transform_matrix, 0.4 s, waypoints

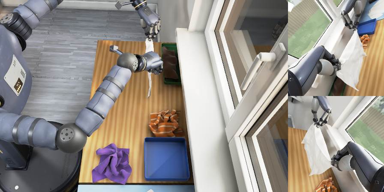R 652 79 1025, 18 20 -96, 67 69 27, 0, tips 17 41 125, 22 52 126, 5 47 126, -12 46 122, -28 48 110. L 650 276 1028, 14 -14 -98, -70 69 -20, 0, tips 16 -39 125, 22 -51 126, 4 -47 126, -13 -47 122, -27 -49 109. Base. Camera 577 -668 1846, 4 59 -80, 100 0 5
right matrix: -0.715 0.675 0.183 0.652 0.699 0.687 0.199 0.079 0.008 0.270 -0.963 1.025; gripper: 0.000; thumb: 0.017 0.041 0.125; index: 0.022 0.052 0.126; middle: 0.005 0.047 0.126; ring: -0.012 0.046 0.122; little: -0.028 0.048 0.110
left matrix: -0.704 -0.696 0.143 0.650 -0.710 0.690 -0.141 0.276 0.000 -0.200 -0.980 1.028; gripper: 0.000; thumb: 0.016 -0.039 0.125; index: 0.022 -0.051 0.126; middle: 0.004 -0.047 0.126; ring: -0.013 -0.047 0.122; little: -0.027 -0.049 0.109
base: 0.000 0.000 0.000

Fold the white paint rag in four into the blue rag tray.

right matrix: -0.714 0.675 0.187 0.663 0.700 0.686 0.198 0.083 0.005 0.272 -0.962 1.032; thumb: 0.017 0.061 0.117; index: 0.020 0.038 0.120; middle: 0.005 0.041 0.122; ring: -0.012 0.047 0.122; little: -0.027 0.049 0.110
left matrix: -0.703 -0.697 0.145 0.662 -0.712 0.689 -0.138 0.280 -0.003 -0.200 -0.980 1.035; thumb: 0.021 -0.079 0.102; index: 0.018 -0.027 0.114; middle: 0.005 -0.037 0.119; ring: -0.013 -0.048 0.122
base: 0.000 0.000 0.001
